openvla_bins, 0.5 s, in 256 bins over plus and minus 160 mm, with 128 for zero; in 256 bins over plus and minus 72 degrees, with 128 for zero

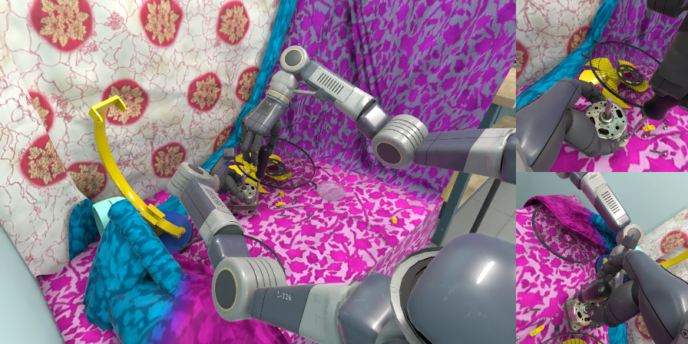R 8 -40 877, -11 83 55, -65 36 -67, 47, tips 15 16 124, 24 77 125, 7 78 125, -10 40 66, -22 40 59. L -42 52 971, 63 50 59, 28 56 -78, 68, tips 15 -6 125, 23 -88 125, 6 -89 126, -11 -43 56, -22 -42 51. Camera 675, -2 -81 -59

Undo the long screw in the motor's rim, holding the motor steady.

131 128 129 120 192 170 123 128 128 128 128 128 128 128 128 128 128 128 128 129 127 129 128 128 128 128 128 128 142 128 128 128 128 128 128 128 128 128 128 128 128 128 128 128
